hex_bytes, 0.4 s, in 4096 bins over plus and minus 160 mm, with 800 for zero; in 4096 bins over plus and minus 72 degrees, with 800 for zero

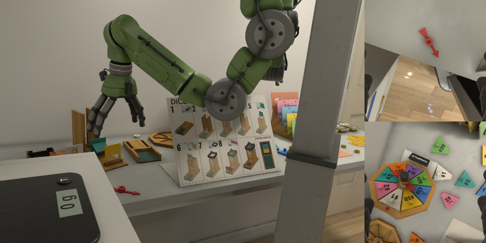R 391 146 1400, 8 94 33, 76 16 -63, 126, tips 18 -74 147, 18 74 147, -18 74 147, -18 -74 147. L -169 245 819, -8 99 12, 71 -3 71, 126, tips 18 74 147, 18 -74 147, -18 -74 147, -18 74 147. Base. Camera 460, 2 26 96, 100 -6 0

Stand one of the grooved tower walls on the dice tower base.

7F47F87F98008008000008008008008008008008008008008008008008057F3807800800800000800800800800800800800800800800800800BBBC15767
